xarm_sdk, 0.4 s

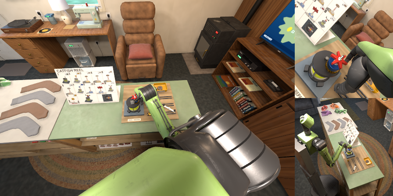R 470 -187 177, 1 0 -100, 99 -13 1, 42, tips 15 9 124, 14 89 125, 7 43 74, -10 40 66. Base. Head -31 56. Camera 114 -37 759, 48 -29 -83, -51 -86 0
arm.set_servo_cartesian([470.3, -186.8, 176.6, 179.7, -0.2, 82.4])
arm.set_gripper_position(369)
arm.move_thumb(14.9, 9.4, 124.0)
arm.move_index(14.0, 88.9, 125.0)
arm.move_middle(6.5, 43.3, 73.9)
arm.move_ring(-9.7, 39.9, 65.7)
base.move(0.0, 0.0, 0.0)
head.move(-30.9, 55.8)

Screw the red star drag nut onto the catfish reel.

arm.set_servo_cartesian([463.1, -187.3, 176.5, 179.9, -0.4, 82.5])
arm.set_gripper_position(236)
arm.move_thumb(14.8, 9.5, 124.0)
arm.move_index(15.3, 70.5, 124.1)
arm.move_middle(6.5, 43.3, 74.1)
arm.move_ring(-9.7, 40.2, 65.1)
base.move(-0.1, 0.0, 0.0)
head.move(-30.8, 55.8)
